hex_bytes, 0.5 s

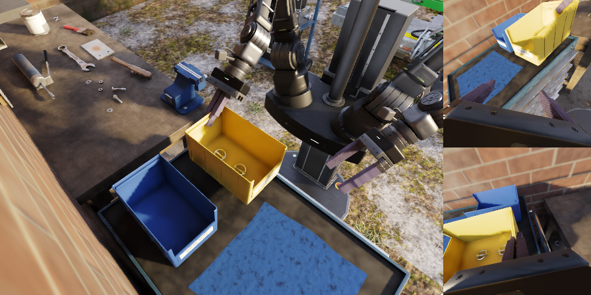R -54 567 569, -52 66 -54, -73 -1 69, 3. L 285 603 400, -73 64 -23, 8 42 90, 110. Camera 1677, -2 77 64, 100 2 0

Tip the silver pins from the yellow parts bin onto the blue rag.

B283CB75578684D405FFF4B9551641AD264456A000
